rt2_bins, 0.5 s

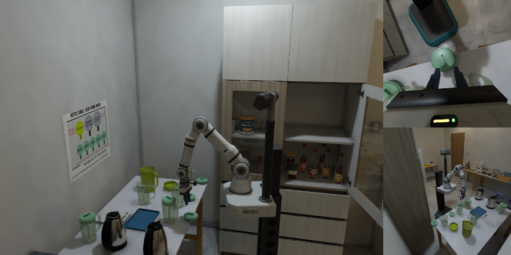R 421 -53 143, -15 7 -99, 43 91 0, 34. Base. Camera 434 1971 1255, -2 -96 -27, -100 2 -1

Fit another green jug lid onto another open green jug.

0 111 124 94 133 135 149 176 128 128 128
